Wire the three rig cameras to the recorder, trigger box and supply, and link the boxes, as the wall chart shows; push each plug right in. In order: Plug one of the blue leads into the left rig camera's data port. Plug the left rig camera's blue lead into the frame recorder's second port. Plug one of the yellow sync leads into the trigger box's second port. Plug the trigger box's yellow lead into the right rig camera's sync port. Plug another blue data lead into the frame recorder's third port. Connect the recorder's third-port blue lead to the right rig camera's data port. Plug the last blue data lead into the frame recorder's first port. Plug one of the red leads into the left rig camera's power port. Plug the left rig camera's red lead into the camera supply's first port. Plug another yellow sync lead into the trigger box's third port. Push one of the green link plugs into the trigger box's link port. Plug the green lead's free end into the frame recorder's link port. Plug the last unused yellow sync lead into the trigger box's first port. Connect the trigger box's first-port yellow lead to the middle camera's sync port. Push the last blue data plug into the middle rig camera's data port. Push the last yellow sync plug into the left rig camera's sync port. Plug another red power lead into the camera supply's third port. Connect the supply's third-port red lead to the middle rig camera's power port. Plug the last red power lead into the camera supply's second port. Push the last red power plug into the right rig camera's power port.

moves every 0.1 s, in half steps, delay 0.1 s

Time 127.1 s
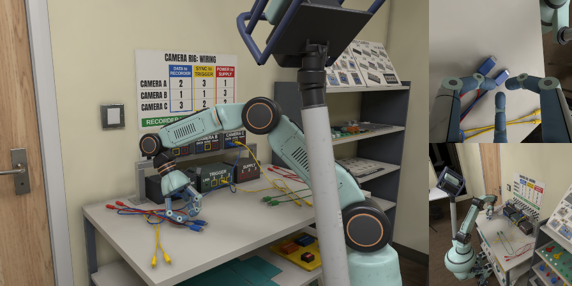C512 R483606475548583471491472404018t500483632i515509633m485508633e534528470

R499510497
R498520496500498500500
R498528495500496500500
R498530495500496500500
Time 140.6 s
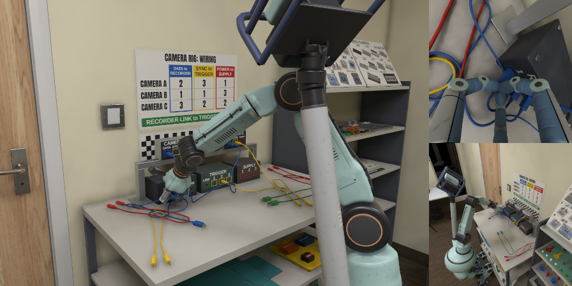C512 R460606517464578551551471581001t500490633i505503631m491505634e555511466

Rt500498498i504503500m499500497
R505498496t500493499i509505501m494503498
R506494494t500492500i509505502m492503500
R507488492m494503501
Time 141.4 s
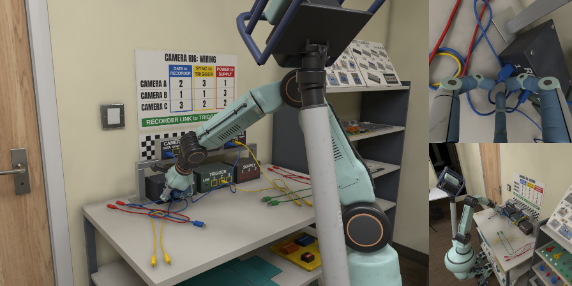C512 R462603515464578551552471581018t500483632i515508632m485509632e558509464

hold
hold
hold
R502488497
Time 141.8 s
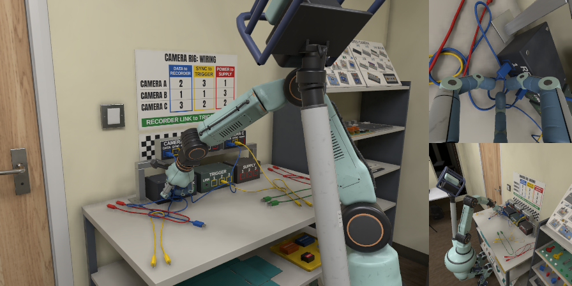C512 R462600514464578551551471581018t500483632i515508633m485509632e560509464

R502476492498498499500
R484466488498492499500
R458462490499484497500
R424468496498474495500
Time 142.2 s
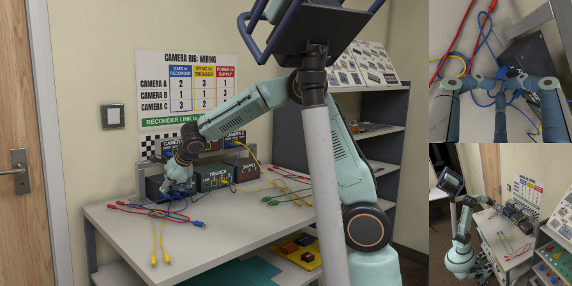C512 R460594512462579549548471583018t500483632i515508633m485509632e561508463

R398482502497468494500
R387504505497466494500
R393522506498466496500
R415532504499472497500
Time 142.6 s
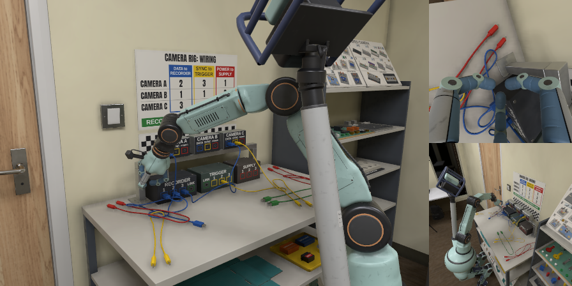C512 R438592512457582537525472592018t500483632i515508633m485509632e549515466

R443536502498482499500
R472530500500490500500
R493522501
R500512500
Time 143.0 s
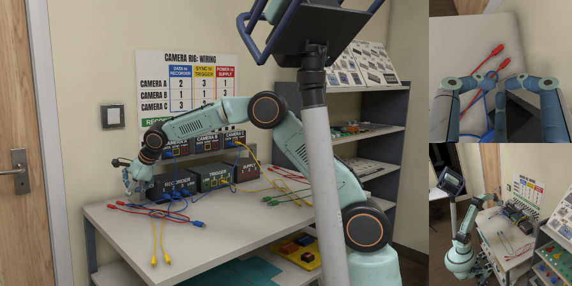C512 R427599512454583531514472595018t500483632i515508633m485509632e538524469

hold
hold
hold
R493506505499498502500
R483516509499494502500
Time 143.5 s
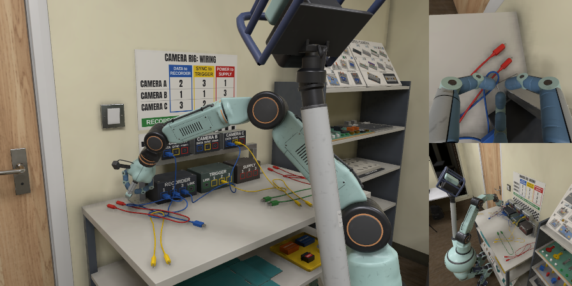C512 R427600512454583531514472595018t500483632i515508633m485509632e538524469

R475526516500492500500
R468532521500490500500
R469536519500490500500
R475536516500494500500
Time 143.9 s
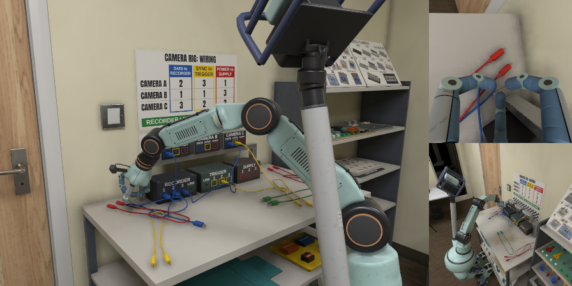C512 R422605515452583528508472596018t500483632i515508633m485509632e533529471

R485530510
R493522505
R497514501
R498510499
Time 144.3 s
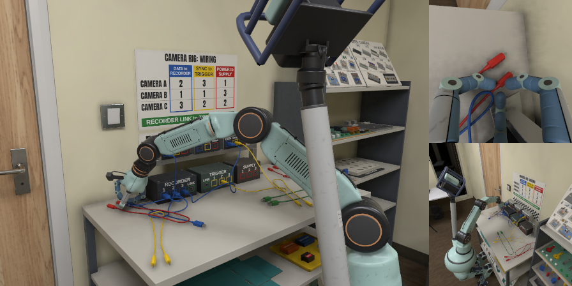C512 R419611517451583527506472596018t500483632i515508633m485509632e529535473

hold
hold
Rm498499501
Rt500505500i496498500m502497501
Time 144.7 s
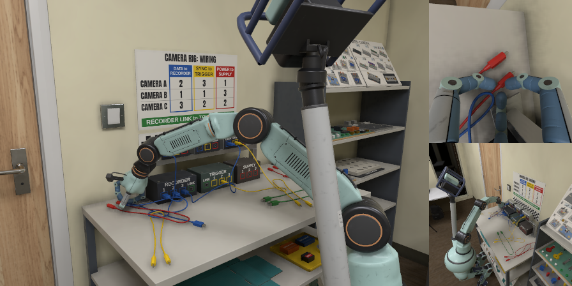C512 R419612517451583527506472596018t500483632i515508633m486510632e529535473

R500506500
R500504500t500505500i496498500m503497501
R501504498t500504500i496498500m503496500
R501506498t500504500i496498500m503496500
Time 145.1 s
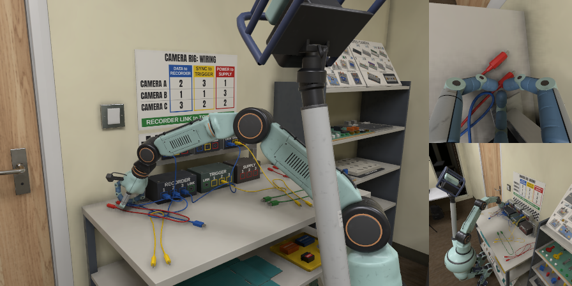C512 R419612517451583527506472596011t500487632i512507633m489508632e529535473

Rt500504500i496497500m503496500
R500508500t500499500i495497500m499499500
Rt500502498i497499498m502497498
Rt500505497i495497496m505495496
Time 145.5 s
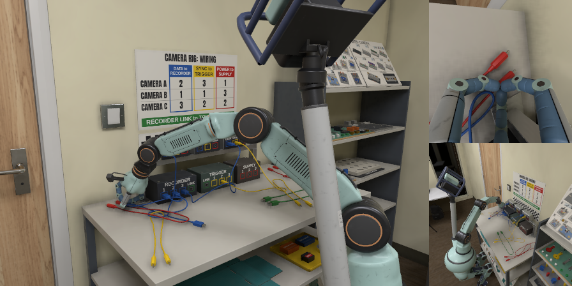C512 R419612517451583527506472596004t500490633i508504633m492507633e529535473

hold
R500506500t500504498i496497497m504496497
R500502500i495497497m504497497
R500498500
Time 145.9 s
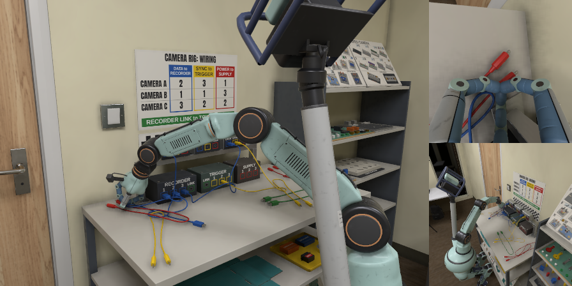C512 R419613517451583527506472596000t500492631i506503631m494505631e529535473

R500490500
R500480500
R500472500t500503501i498499502m502498501
R500468500t500504501i497499502m503498501
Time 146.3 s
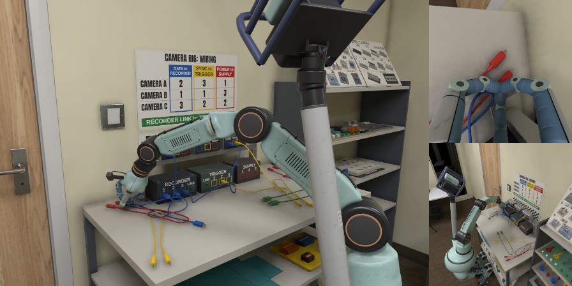C512 R419611517451583527506472596000t500492632i506503631m493505631e529534473

R500470500i496498501m504497501
R500478500t500502498i498499498m502498498
R500490500t500505496i494496495m506496495
Rt500508495i491495493m509495493
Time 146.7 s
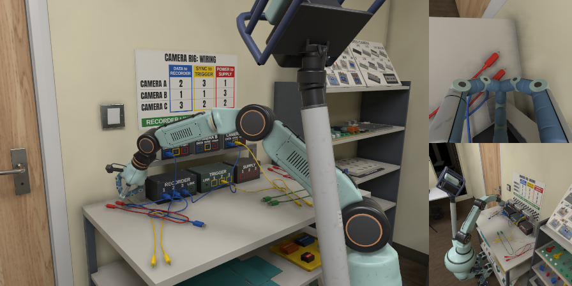C512 R419604517451583527506472596000t500492635i506504634m493504635e530533472

Rt500506497i494496496m506496496
R500500500t500505497i495497497m505497497
Rt500502497i497498497m503497497
Rt500496498i503502498m497500498
Rt500491499i508505499m492503499
Rt500490500i509506500m492504500
